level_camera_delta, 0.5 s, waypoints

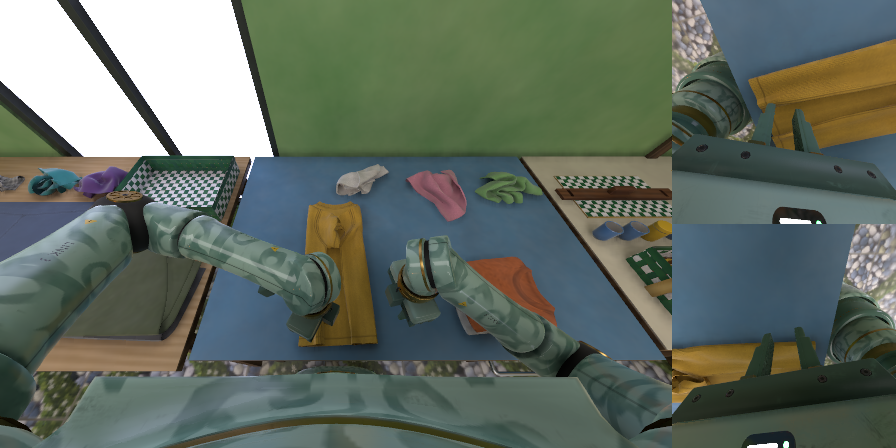R 142 511 142, 0 100 -1, 22 -1 -97, 30. L -40 520 119, -1 100 -1, 45 1 89, 26. Base. Head 0 54. Camera 1370, 0 81 58, 100 0 0

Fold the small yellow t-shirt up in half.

R455521465500519501500 L471516484500459501500 B500500500
